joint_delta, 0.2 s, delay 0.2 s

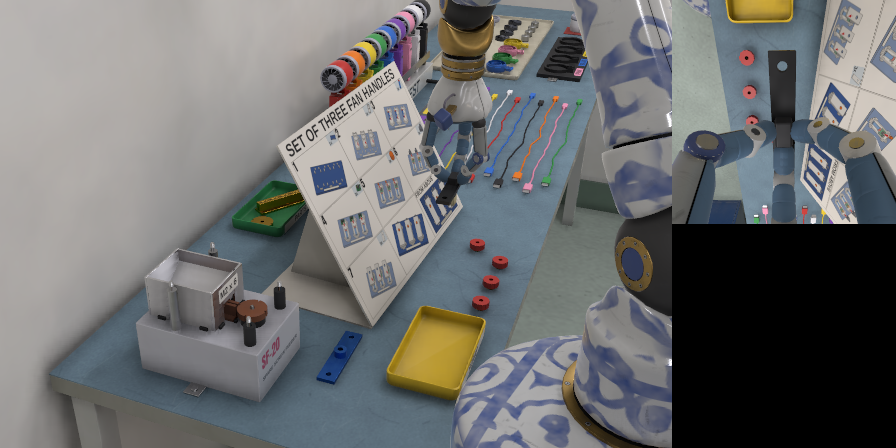R joints 36 33 -6 94 4 54 -26, 435 -320 201, -1 0 -100, 95 -30 -1, 13, tips 0 -15 147, 13 7 147, -11 6 147. Torso joints 589. Base. Camera -33 666 714, 50 -72 -49, -82 -57 0

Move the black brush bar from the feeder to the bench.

R524585506506510407475488t500508496i492493495m506496496 B500500500
